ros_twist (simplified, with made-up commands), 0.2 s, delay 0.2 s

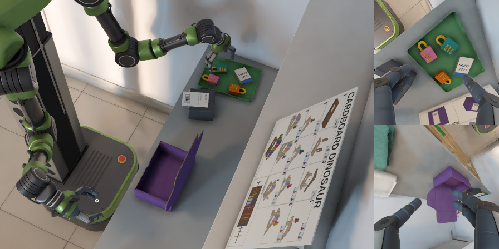R 406 -374 1023, 50 50 -71, -71 70 0, 59, tips 0 -39 145, 12 38 147, -12 38 146. L 530 470 920, 10 -1 -99, 60 80 5, 99, tips 0 59 146, 12 -58 147, -12 -58 147. Base. Camera 872 -783 2471, -19 49 -85, 91 41 4

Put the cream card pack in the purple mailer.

right_twist: {linear: {x: 0.000, y: 0.000, z: 0.000}, angular: {x: 0.00, y: 0.00, z: 0.00}}
right_gripper: {position: 0.060}
right_thumb: {thumb_x: 0.000, thumb_y: 0.000, thumb_z: 0.000}
right_index: {index_x: 0.000, index_y: 0.000, index_z: 0.000}
right_middle: {middle_x: 0.000, middle_y: 0.000, middle_z: 0.000}
left_twist: {linear: {x: 0.000, y: 0.002, z: -0.001}, angular: {x: -0.01, y: 0.01, z: 0.00}}
left_gripper: {position: 0.099}
left_thumb: {thumb_x: 0.000, thumb_y: 0.000, thumb_z: 0.000}
left_index: {index_x: 0.000, index_y: 0.000, index_z: 0.000}
left_middle: {middle_x: 0.000, middle_y: 0.000, middle_z: 0.000}
cmd_vel: {linear: {x: 0.056, y: 0.043}, angular: {z: 0.00}}
